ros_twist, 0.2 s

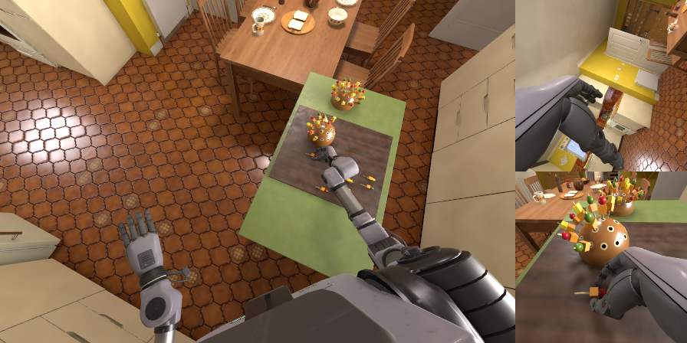R 438 -421 26, 37 44 -82, 56 -81 -17, 13, tips 15 27 124, 22 67 125, 5 43 74, -11 40 66, -27 38 60. L 331 315 261, 68 42 -61, -73 29 -62, 96, tips 15 12 123, 26 -105 124, 5 -106 125, -16 -106 122, -40 -102 103. Base. Camera 209 -18 840, 29 -11 -95, -35 -94 0

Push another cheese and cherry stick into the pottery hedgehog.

right_twist: {linear: {x: -0.002, y: 0.003, z: -0.010}, angular: {x: 0.00, y: 0.00, z: 0.00}}
right_gripper: {position: 0.007}
right_thumb: {thumb_x: 0.000, thumb_y: 0.007, thumb_z: 0.000}
right_index: {index_x: -0.003, index_y: -0.013, index_z: 0.000}
right_middle: {middle_x: 0.000, middle_y: 0.000, middle_z: 0.000}
right_ring: {ring_x: 0.000, ring_y: 0.000, ring_z: 0.000}
right_little: {little_x: 0.000, little_y: 0.000, little_z: 0.000}
left_twist: {linear: {x: 0.000, y: 0.000, z: 0.000}, angular: {x: 0.00, y: 0.00, z: 0.00}}
left_gripper: {position: 0.096}
left_thumb: {thumb_x: 0.000, thumb_y: 0.000, thumb_z: 0.000}
left_index: {index_x: 0.000, index_y: 0.000, index_z: 0.000}
left_middle: {middle_x: 0.000, middle_y: 0.000, middle_z: 0.000}
left_ring: {ring_x: 0.000, ring_y: 0.000, ring_z: 0.000}
left_little: {little_x: 0.000, little_y: 0.000, little_z: 0.000}
cmd_vel: {linear: {x: 0.000, y: 0.000}, angular: {z: 0.00}}
